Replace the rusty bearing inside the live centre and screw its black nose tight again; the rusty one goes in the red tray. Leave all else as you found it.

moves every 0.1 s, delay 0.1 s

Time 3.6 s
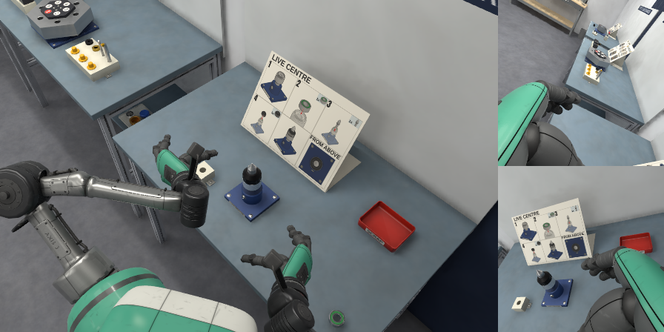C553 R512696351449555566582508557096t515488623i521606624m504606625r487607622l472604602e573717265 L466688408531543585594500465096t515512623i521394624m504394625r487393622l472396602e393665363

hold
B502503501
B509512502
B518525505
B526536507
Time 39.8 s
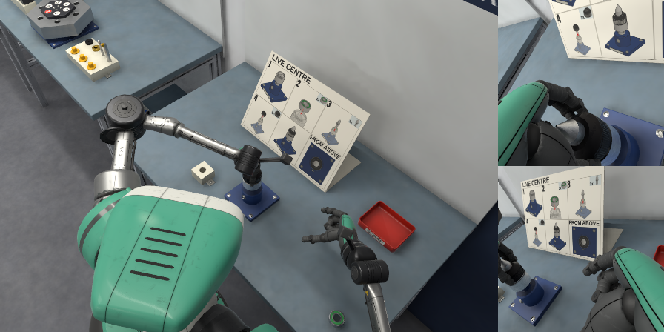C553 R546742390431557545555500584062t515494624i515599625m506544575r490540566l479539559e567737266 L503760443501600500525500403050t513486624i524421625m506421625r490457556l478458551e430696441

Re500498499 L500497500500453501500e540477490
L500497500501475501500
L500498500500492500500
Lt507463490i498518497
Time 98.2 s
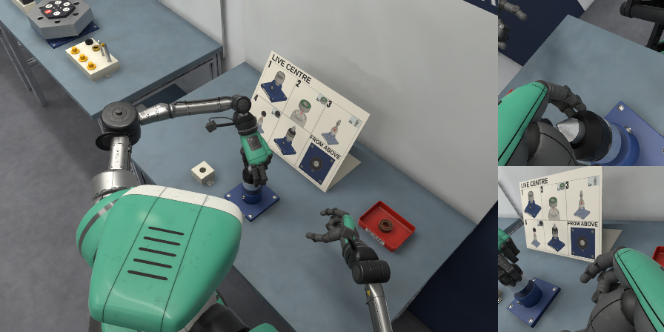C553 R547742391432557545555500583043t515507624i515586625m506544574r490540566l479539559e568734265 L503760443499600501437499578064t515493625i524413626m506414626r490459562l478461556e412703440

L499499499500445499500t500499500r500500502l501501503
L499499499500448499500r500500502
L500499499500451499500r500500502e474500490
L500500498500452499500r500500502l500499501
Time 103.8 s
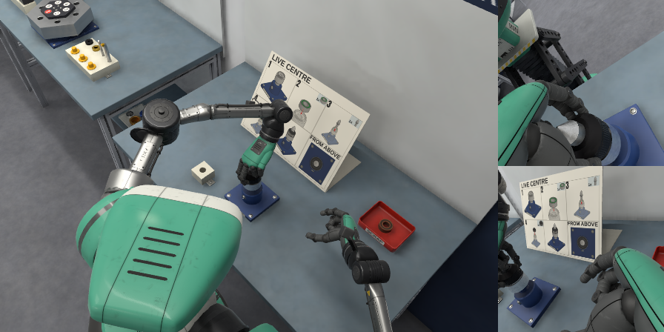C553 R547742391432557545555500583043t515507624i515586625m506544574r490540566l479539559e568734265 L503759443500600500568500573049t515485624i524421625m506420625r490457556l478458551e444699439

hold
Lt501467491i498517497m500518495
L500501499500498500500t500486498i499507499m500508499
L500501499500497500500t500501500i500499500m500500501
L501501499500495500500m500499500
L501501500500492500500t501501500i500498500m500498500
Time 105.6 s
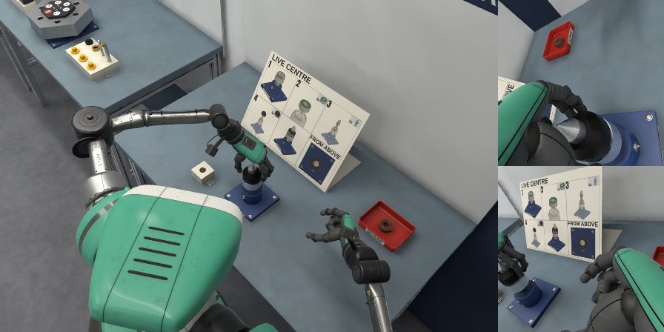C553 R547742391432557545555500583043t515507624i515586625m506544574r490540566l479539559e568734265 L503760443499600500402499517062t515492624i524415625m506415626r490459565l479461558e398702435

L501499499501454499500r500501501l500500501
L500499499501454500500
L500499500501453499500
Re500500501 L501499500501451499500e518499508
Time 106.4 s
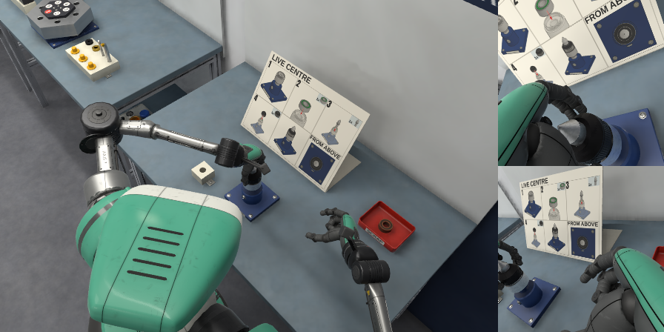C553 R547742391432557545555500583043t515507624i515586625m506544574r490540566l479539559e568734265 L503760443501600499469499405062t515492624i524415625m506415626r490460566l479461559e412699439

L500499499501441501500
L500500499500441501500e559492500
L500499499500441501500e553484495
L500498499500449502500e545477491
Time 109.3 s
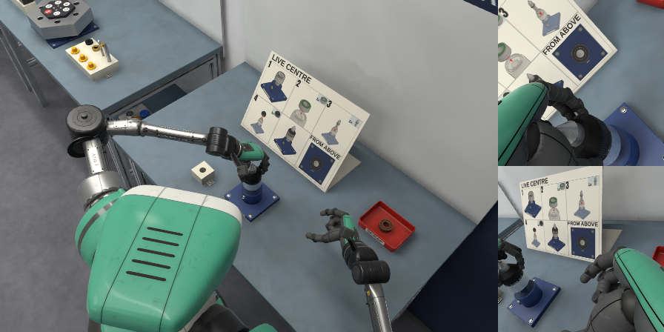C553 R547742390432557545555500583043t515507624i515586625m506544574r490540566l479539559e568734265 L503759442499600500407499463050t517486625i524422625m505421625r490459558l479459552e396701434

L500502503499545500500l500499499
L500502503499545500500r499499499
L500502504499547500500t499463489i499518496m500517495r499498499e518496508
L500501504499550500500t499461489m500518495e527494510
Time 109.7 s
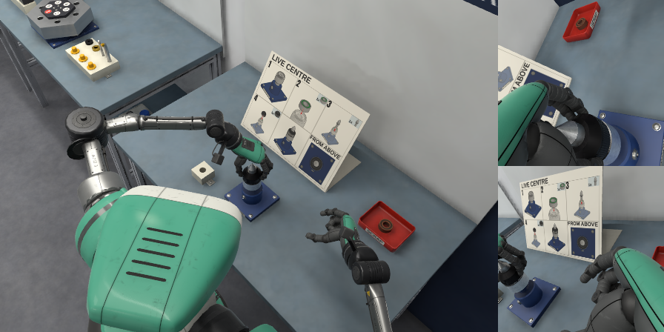C553 R547742390432557545555500583043t515507624i515586625m506544574r490540566l479539559e568734265 L503760442499600501403499526050t517486625i524421625m506421625r490458556l478458551e399701435

L501501503499553500500t499461488i498520496e538494512
L501501503499556500500m500519494
L502501503499558500500
L502501502499559501500e559497508
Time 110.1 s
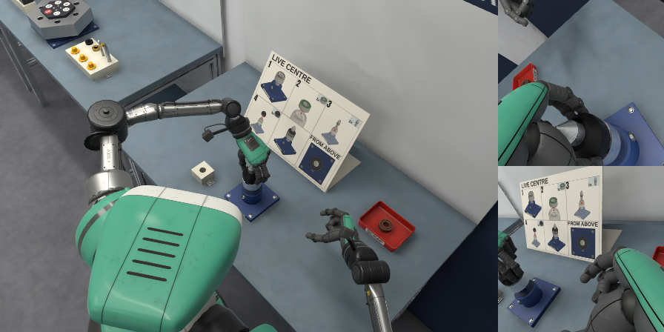C553 R547742390432557545555500583043t515507624i515586625m506544574r490540566l479539559e568734265 L503760443500600501449500586050t517485624i524421625m507420625r490457556l478458551e415700440

L502500502500560501500
L502500501500560501500e556497499
L502501501500560501500
L502501500500559501500t500461488m499521494e545496493
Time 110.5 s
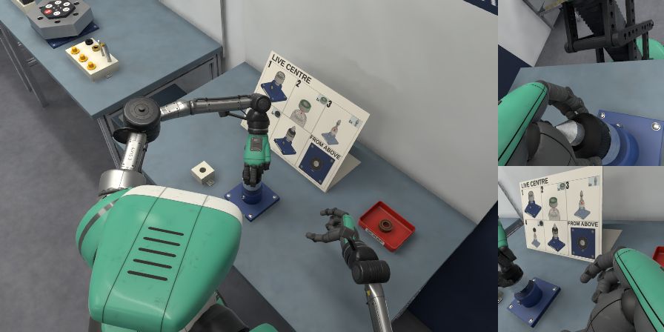C553 R547742391432557545555500583043t515507624i515586625m506544574r490540566l479539559e568734265 L503760443501600500530500596049t515485624i524421625m507420625r490457556l478458551e436699441

L502501500500549501500
L502501499500527501500
L502501499500509501500
hold
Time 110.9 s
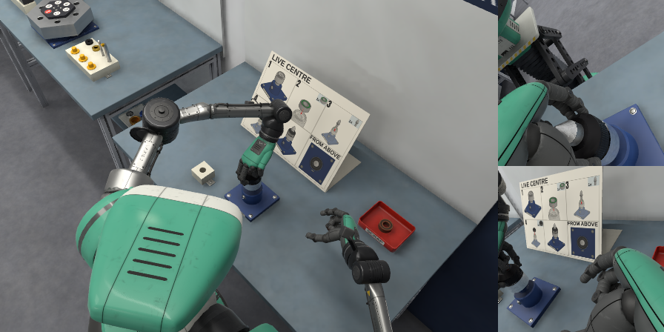C553 R547742391432557545555500583043t515507624i515586625m506544574r490540566l479539559e568734265 L503760443500600500568500573049t515485624i524421625m506420625r490457556l478458551e444698439

hold
L500500500
hold
hold
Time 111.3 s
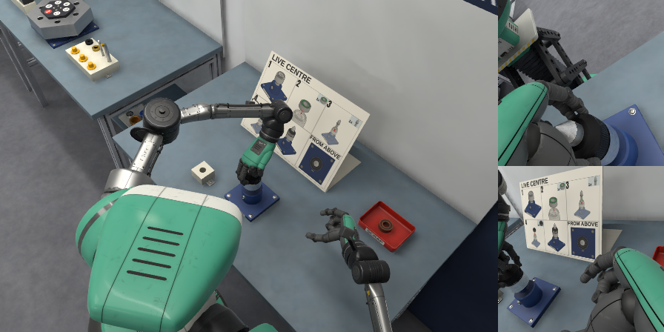C553 R547742391432557545555500583043t515507624i515586625m506544574r490540566l479539559e568734265 L503760443500600500568500573049t514485624i524421625m506420625r490457556l478458551e444698439

hold
L500500500
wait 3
L501500499500498500500t502470493i498515498m500516497
L502501499500497500500t501490499i499505500m500506500
L502501499500495500500t500501500i500499500m500499500
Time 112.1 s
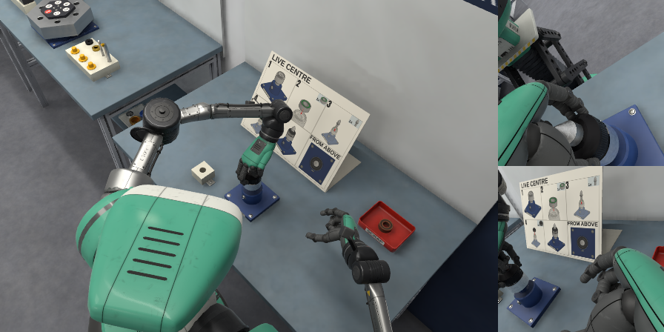C553 R547742391432557545555500583043t515507624i515586625m506544574r490540566l479539559e568734265 L503760443500600500567500574050t514485624i524421625m506419625r490457556l478458551e444698439

L502501499500490500500t500501500i500499500
L501501499500472499500t500501500i500498500m500499500
L501500500501454499500t500502500i500498500m500498500e471502506
L499499501500443500500t500506500i499496500m500495500r500501501l500501501
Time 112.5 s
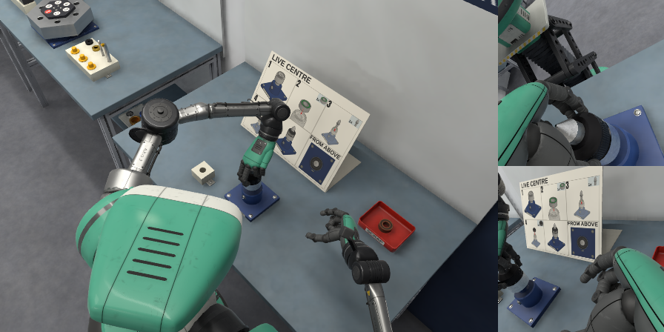C553 R547742391432557545555500583043t515507624i515586625m506544574r490540566l479539559e568734265 L503760443500600500545500589055t514487624i525417625m506417626r490457556l478458551e438699440

L499498501500440500500t501507500i499494500m500494500r500501502e451498503
L499499500500440499500t501504500i499494500m500496500r500502506l501502505
L500499500500440499500t501501500i500499500m500500499r500501504l501501503
L499500500500440499500t501499500i500503500m500503500r500503504l500500504e442502492
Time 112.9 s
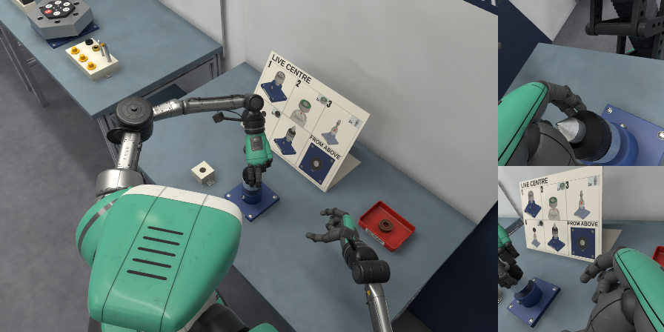C553 R547742391432557545555500583043t515507624i515586625m506544574r490540566l479539559e568734265 L503760443499600501465499593067t515493624i524411625m506412626r490459560l478460554e418700441

L499500500500441499500m500503500r500501505l500501504
L499499499500444498500t500499500
L499499499500448498500l501501503
L500499499500451499500
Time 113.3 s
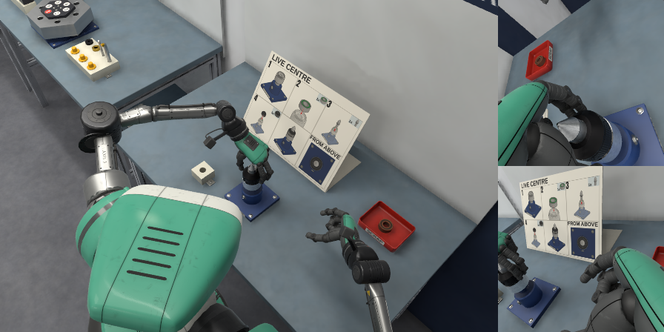C553 R547742391432557545555500583043t515507624i515586625m506544574r490540566l479539559e568734265 L503760443499600500408499539063t515492624i524414625m506415625r490460565l478461558e400701436

L501500499500454499500r500500501
L501499499501455499500
L500499499501455500500
Re500501500 L500498500501453499500e507503504
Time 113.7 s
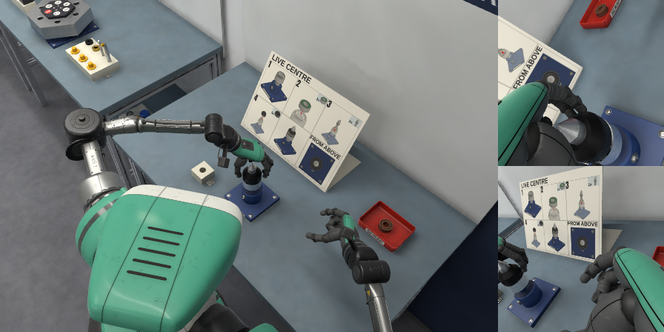C553 R547742391432557545555500583043t515507624i515586625m506544574r490540566l479539559e568734265 L503760443499600499403499476062t515492624i524415625m506415625r490460566l479461559e396702434

L500499500501450499500
L501500500501446500500
L501498500501442500500
L501499499501441500500
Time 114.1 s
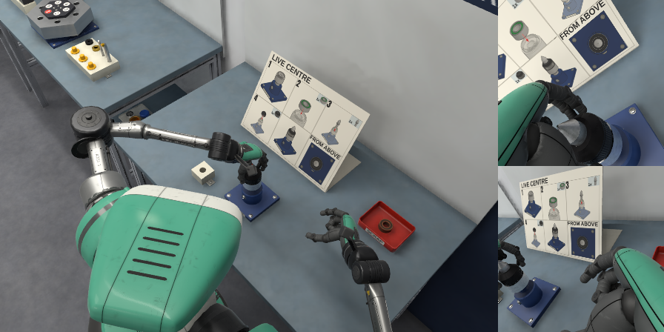C553 R547742391432557545555500583043t515507624i515586625m506544574r490540566l479539559e568734265 L503760443500600499443499418062t515492624i524415625m506415625r490460566l479461559e407701438

L500499499501440501500e562484509
L500499499500440501500
L500498499500440501500e559488499
L500501498500441502500e555483494
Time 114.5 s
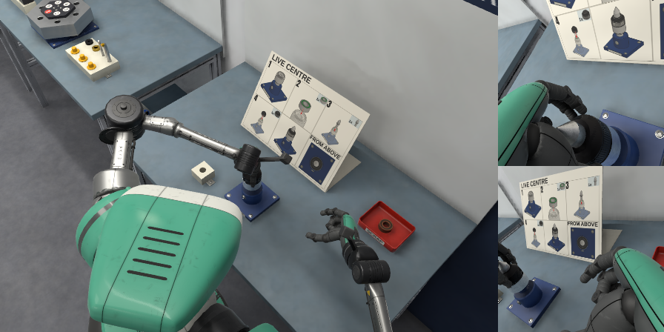C553 R547742391432557545555500583043t515507624i515586625m506544574r490540566l479539559e568734265 L503760443502600499523499403062t515492624i524415625m506415625r490460566l479461559e430696441

L500499499500452502500e543477491
L500498500500473502500
L499498500500491501500
hold
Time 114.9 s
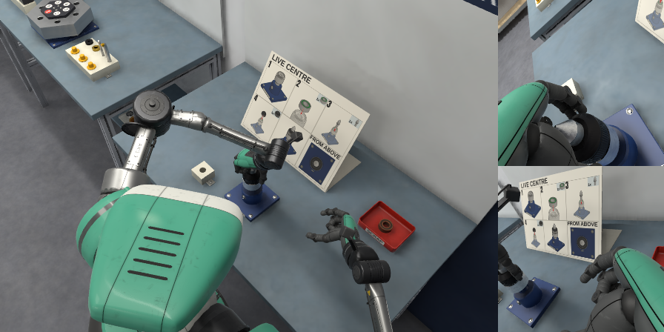C553 R547742391432557545555500583043t515507624i515586625m506544574r490540566l479539559e568734265 L504760443500600500571500429062t515492624i524415625m506415625r490460566l479461559e441690438

hold
L500499500500502500500t500495500i500505500m500505500
L500499500500504500500t500489500i500510500m500511500
L500499500500505500500t500498500i500504500m500504500
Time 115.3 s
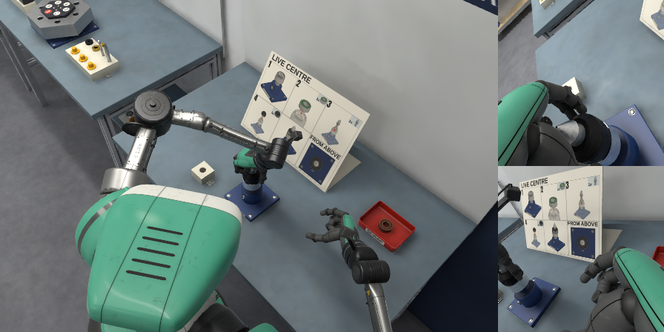C553 R547742391432557545555500583043t515507624i515586625m506544574r490540566l479539559e568734265 L503760443500600500570500428057t515490624i524417626m506417625r490460566l479461559e440690438

L500500500500510500500t501488499i500504500m500505499r500499499l500500499
L500500500500527500500t502472494i499511498m500511496r500500497l500500498
L500500500500546500500t503457487i498519496m500519494l501500497e468496502
L500500501500557500500i498519496r500500497
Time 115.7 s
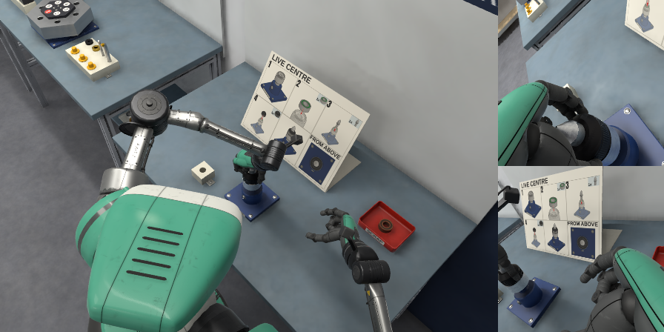C553 R547742391432557545555500583043t515507624i515586625m506544574r490540566l479539559e568734265 L503760443500600500548500412051t515486624i524420625m506420625r490460564l478461558e433690439

L500500501500559500500t504457486i498522496m500522494r500500497l501499497e444505501
L500500502500559500500t504457486r500500497
L500501502500559500500r500500497l500500498
L500501502500559500500r500499497l500500498
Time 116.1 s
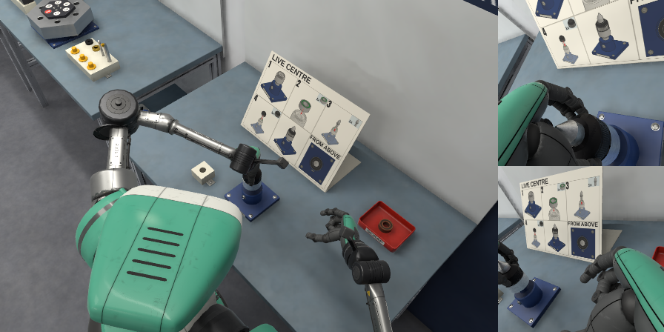C553 R547742391432557545555500583043t515507624i515586625m506544574r490540566l479539559e568734265 L503760442499600499468499405050t515486625i524422625m506421625r490460561l479460555e411694438

L499501502500557500500t503459487i498519496m500519494l500499498
L499502502500553499500t502460488i498518497m500518495r500499497l500499498
L499502502500549499500t501462489i498517497m500517495l500499498
L499502503499546500500t501463490r500499498
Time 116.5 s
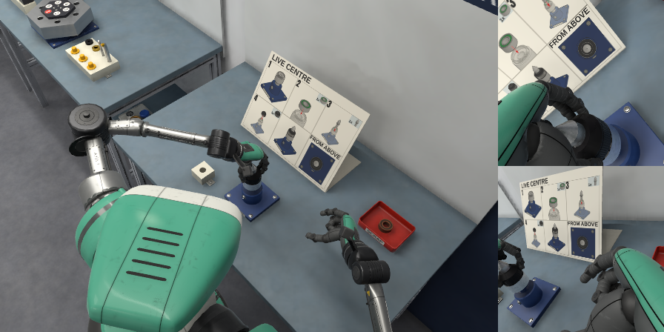C553 R547742390432557545555500583043t515507624i515586625m506544574r490540566l479539559e568734265 L503760442499600500411499455050t517486625i524422625m506422625r490459558l479460552e396701434

L500502503499545500500l500499499
L500502503499546500500
L500502503499547500500t499464490m500516496r499498499e518495508
L500501503499550500500
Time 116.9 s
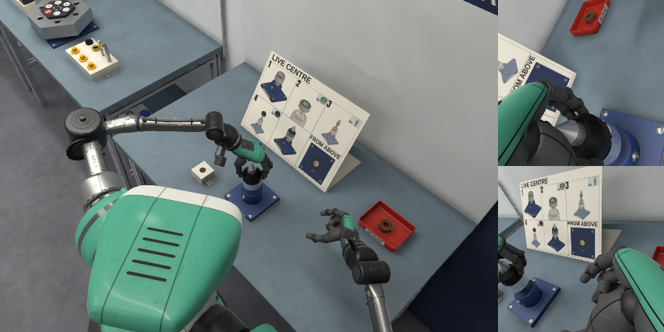C553 R547742390432557545555500583043t515507624i515586625m506544574r490540566l479539559e568734265 L503760442499600501402499518050t517486625i525421625m506421625r490458556l478459551e399701436

L500501502499553500500t499462489i497518496m500517495
L501501502499556500500t499460488i497520496m500519494e545495512
L501501502499558500500t499459487i497521496m500520494
L501501502499559500500t500458487i498522496m499521494
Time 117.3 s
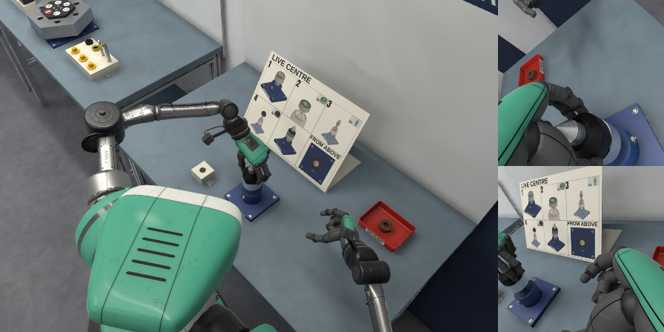C553 R547742391432557545555500583043t515507624i515586625m506544574r490540566l479539559e568734265 L503760443500600501440499580050t517485624i524420625m507421625r489457556l478458551e415699440

L501501502499560501500e558497503
L502501501500560501500
L502501501501560501500t501459487
L502502500500559501500t500460488e544497493
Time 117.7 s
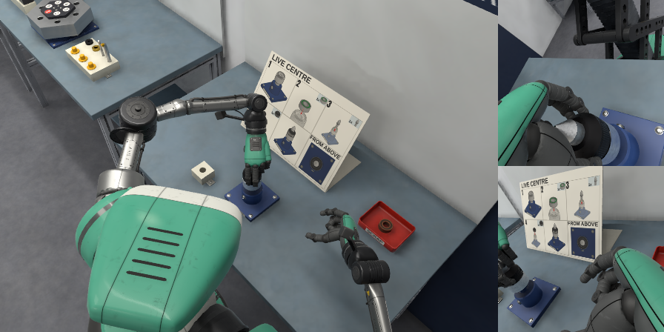C553 R547742391432557545555500583043t515507624i515586625m506544574r490540566l479539559e568734265 L503760443501600500519500598049t516485624i525420625m505420625r489457556l478458551e436699441

L501502500500549502500
L501501500500527502500t500461488i497521496m501521494
hold
Lt501462488i497520496m501520494
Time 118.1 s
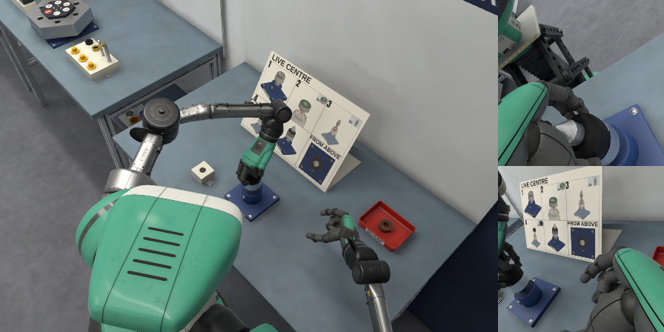C553 R547742391432557545555500583043t515507624i515586625m506544574r490540566l479539559e568734265 L503760443500600500568500574050t515485624i525421625m506420625r489457556l478458551e445698439

Lt502463489
L500500500500500500500
hold
hold
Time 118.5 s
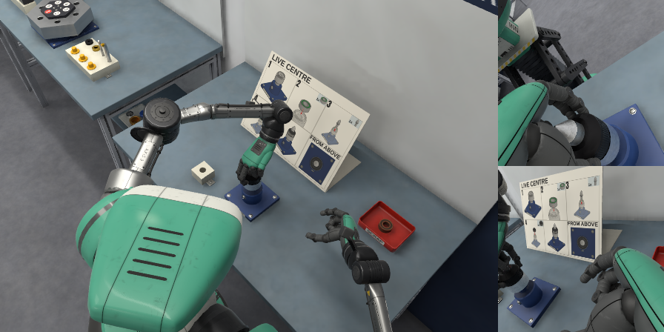C553 R547742391432557545555500583043t515507624i515586625m506544574r490540566l479539559e568734265 L503760443500600500568500573050t514485624i525421625m507420625r489457556l478458551e445698439

hold
L500500500
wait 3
L501501500500498500500t502471493i497515497m499515496
L501501500500497500500t501490499i499505500m500505499
L501501500500495500500t500501500i500499500m500499500
L501501500500490500500t500501500
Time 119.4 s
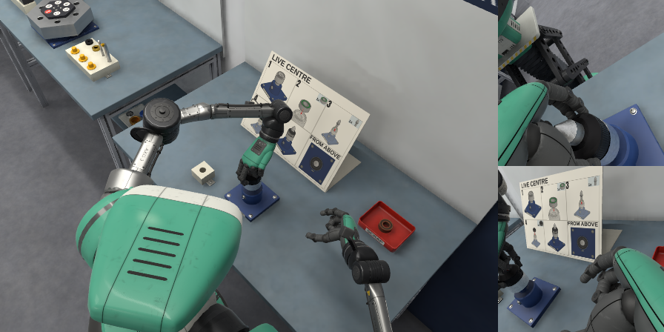C553 R547742391432557545555500583043t515507624i515586625m506544574r490540566l479539559e568734265 L503760443500600500566500575051t514486624i525420625m507419625r489457556l478458551e444698439

L501501500500472500500t500502500i500499500m500499500
L501500500501454500500t500502500i500498500m500498500e470502505
L500499501500443499500t501506500i500495500m500495500r500501501l500501501
L500499501500440499500t501506500i499494500m500494500r500501502e452500504
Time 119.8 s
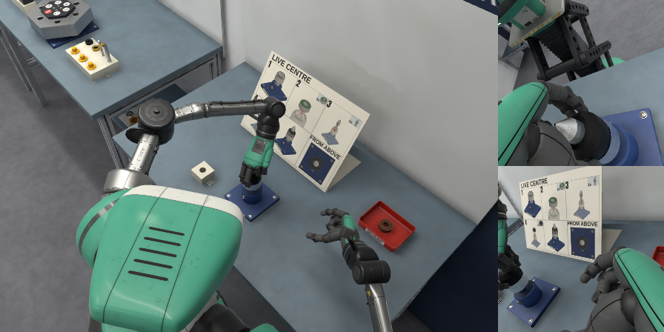C553 R547742391432557545555500583043t515507624i515586625m506544574r490540566l479539559e568734265 L504760443499600501526499596057t514488624i525417625m507416625r489457556l478458551e434699441

L499500500499440499500t501504500r500502506l501502505
L499499499500440499500t501500500i499499500m499500500r500501504l501501504e442500496
L499499500500440499500i499503500m500503500r501503504
L499499500500441499500t500499500r500501505l501501503
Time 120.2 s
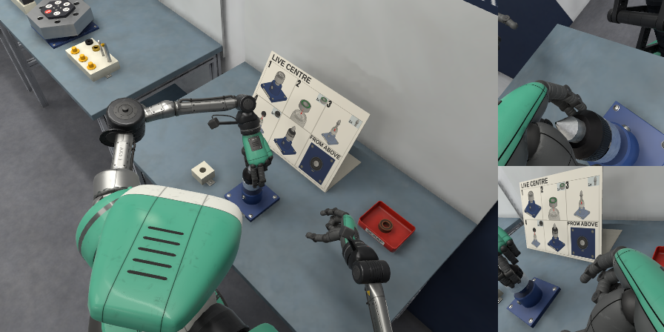C553 R547742391432557545555500583043t515507624i515586625m506544574r490540566l479539559e568734265 L503761443499600501446499584066t515493624i524412625m506412625r490459561l478460555e413700440

L499499499500444499500m500502500e455503488
L500499499500448499500
L501499499500451499500l500500502
L500500499501454499500
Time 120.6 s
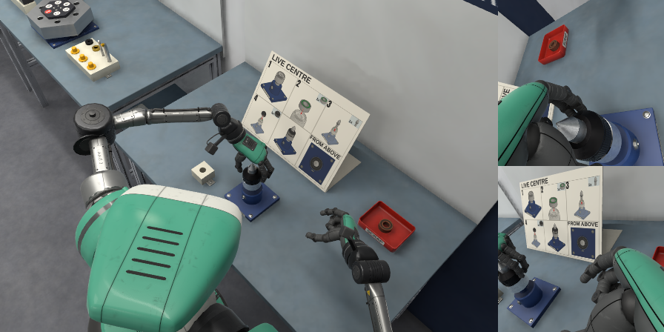C553 R547742391432557545555500583043t515507624i515586625m506544574r490540566l479539559e568734265 L503760443499600500403499523063t515492624i524415625m506414626r490460565l479461558e398701435

L500499499501455499500r500500501
L500499499501455499500e497504498
Re500503501 L501499499501453499500e507505504
L501499500501450499500
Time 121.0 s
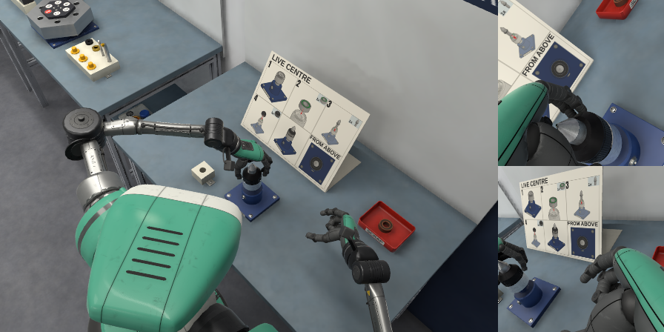C553 R547743391432557545555500583043t515507624i515586625m506544574r490540566l479539559e568735265 L503761443499600499408499460063t515492624i524415625m506414626r490460566l479461559e396703434

L501498500501446500500
L501499499501442500500
L501498499501441500500e557486513
L501499499501440501500e562483509
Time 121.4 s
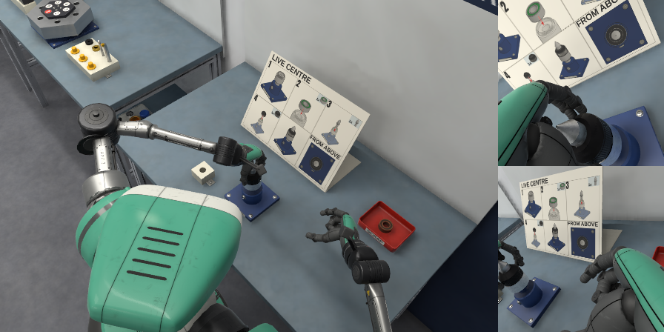C553 R547742391432557545555500583043t515507624i515586625m506544574r490540566l479539559e568735265 L503760443501600499462499408063t515492624i524415625m506414626r490460566l479461559e412699440

L500499500501440501500
L500498499501441501500e559489499
L500500498500441501500e553482494
L500498499500451501500e543478491
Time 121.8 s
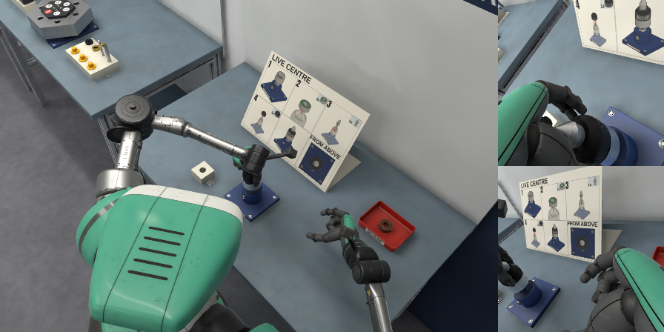C553 R547742391432557545555500583043t515507624i515586625m506544574r490540566l479539559e568735265 L503761443501600500542499409063t515492624i524415625m506414626r490460566l479461559e435694440

L500498500500473502500
L499498500500491501500
hold
hold
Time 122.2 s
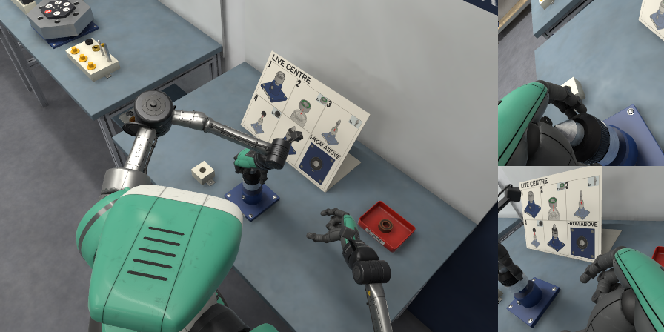C553 R547742391432557545555500583043t515507624i515586625m506544574r490540566l479539559e567735265 L503760443500600500571500430063t515492624i524415625m506414626r490460566l479461559e440691438

L500500500500502501500t500495500i500505500m500505500
L501500500500504501500t500489500i500510500m500511500
L500500499500506500500t500498500i500504500m500505500
L500500500500510500500t501490499i500503500m500504499r500500499l500500499
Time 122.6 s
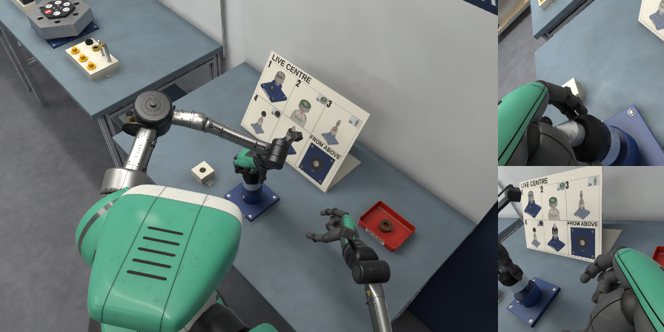C553 R547742391432557545555500583043t515507624i515586625m506544574r490540566l479539559e567735265 L503760443500600500568500427053t515488625i524420626m506419626r490460566l479461559e440690439

L500500500500527500500t502474495i499510498m500511496r500500497l501499498e483495501
L500500500500546500500t503459488i498518496m500518494l501500497
L500499500500557500500t503459487i498519496m500519494r500500497l501499497e452500503
L500499501500559500500t503457486i498521496m500522494r500500497
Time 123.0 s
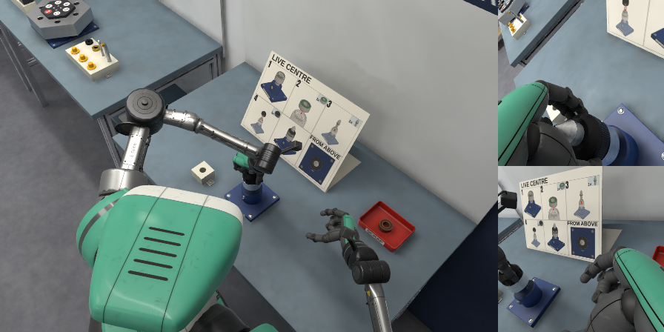C553 R547743390432557545555500583043t515507624i515586625m506544574r490540566l479539559e568735265 L503761443500600500529500404050t516485624i524421625m506420625r490460564l479461557e428690439

L500500502500559500500r500500497l501500498e442510497
L500500502500559500500i498521496r500500497l500500498
L500501502500558500500r500500497l500500498
L499501503500557500500t502458487i498519496m500520494l500500498
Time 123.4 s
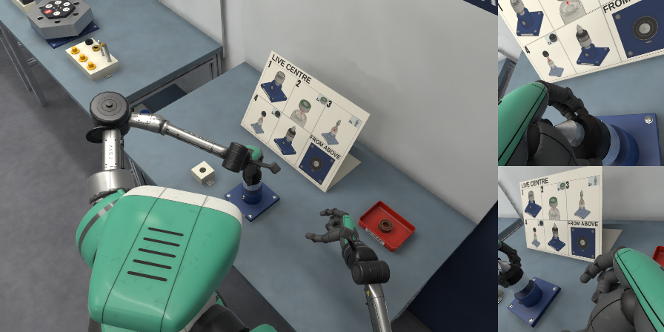C553 R547742390432557545555500583043t515507624i515586625m506544574r490540566l479539559e568735265 L503760442499600499449499414049t516486624i524422625m506421625r490460560l479460554e405696437

L499501503500553499500t502460488i498518497m500519495r500499497l500499498
L499501503499548499500t501461489i498517497m500518495
L499501503499545500500t501463489i498516497m500517495l500499499
L500502503499545500500t500464490m500517496r500499499l500499499
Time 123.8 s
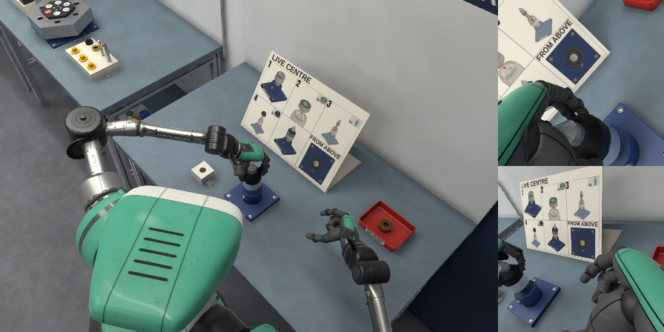C553 R547742390432557545555500583043t515507624i515586625m506544574r490540566l479539559e568735265 L503760442499600500405499470050t516486625i524422625m506421625r490459557l478459552e396702434

L500502503499544500500
L500501503499546500500r500499499l500499499
L500501503499549500500t500463489i498517497r500498499
L501501503499552500500t500463489i498518497m500518495
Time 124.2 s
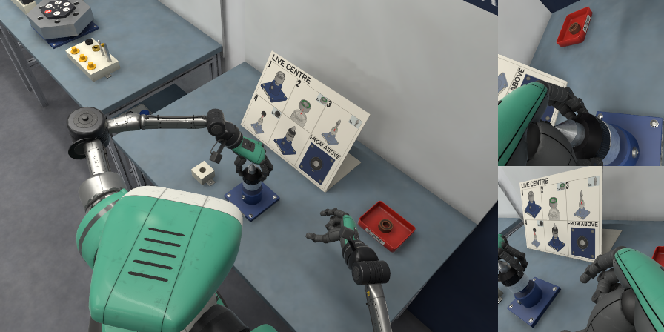C553 R547742390432557545555500583043t515507624i515586625m506544574r490540566l479539559e568735265 L503760442499600501406499533050t517486624i524421625m506421625r490458556l478458551e402702437

L501501503499555500500t500462489i497519497m500519495
L501501503499558500500t499461488i497520496m500520494e552496511
L502501502499559501500
L502500502500559501500
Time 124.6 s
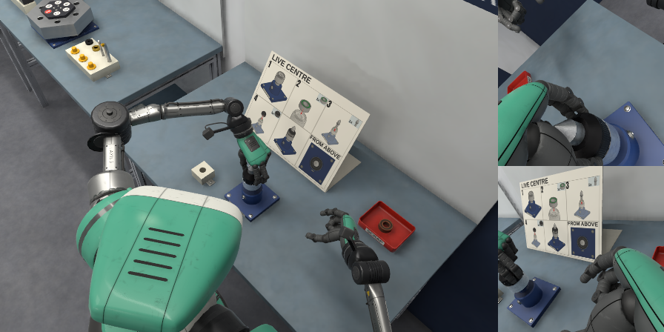C553 R547742390432557545555500583043t515507624i515586625m506544574r490540566l479539559e568735265 L503760443501600501456500590049t517485624i524421625m506420625r490457556l478458551e420700441

L502501502500560501500e557499500
L502501501500560501500
L501501501500559502500e545495493
L501501500500550501500
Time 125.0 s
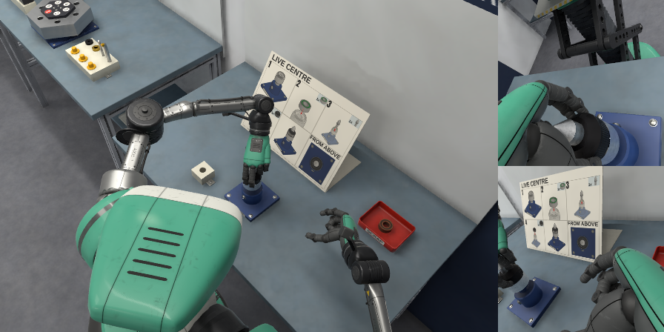C553 R547742391432557545555500583043t515507624i515586625m506544574r490540566l479539559e568735265 L503761443501600500537500593049t515485624i524421625m506420625r490457556l478458551e440700440

L501501500500529501500
L501501500501511501500
hold
hold
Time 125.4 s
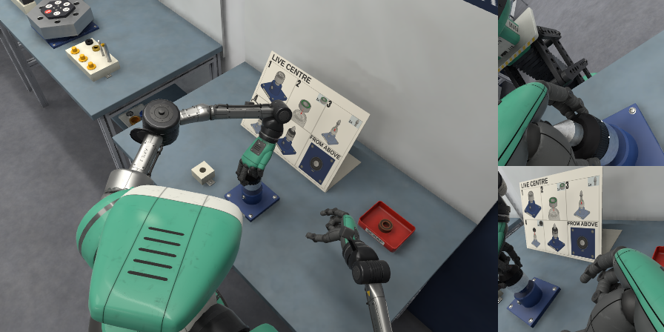C553 R547742391432557545555500583043t515507624i515586625m506544574r490540566l479539559e568735265 L503761443500600500568500573049t514485624i524421625m506420625r490457556l478458551e444699439

L501501499500498500500t501476495i498512498m500513497
L501501500500496500500t500496500i500502500m500502500
L501501500500494500500t500501500i500499500m500499500
L501501499500489500500t500501500i500499500m500499500
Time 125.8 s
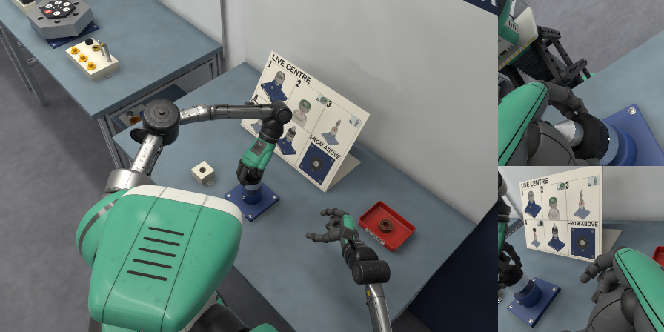C553 R547742391432557545555500583043t515507624i515586625m506544574r490540566l479539559e568735265 L503761443500600500566500575052t513486624i525420625m506418625r490457556l478458551e444700440

L502500499500472500500t501501500i500498500m500499500e486502503
L501500500500454500500t501502500i500498500m500498500
L500499501500444500500t501509500i499494500m500493500r500501502l500501502e460501505
L500499500499442499500t501506500i499494500m500493500r500501504l500501503
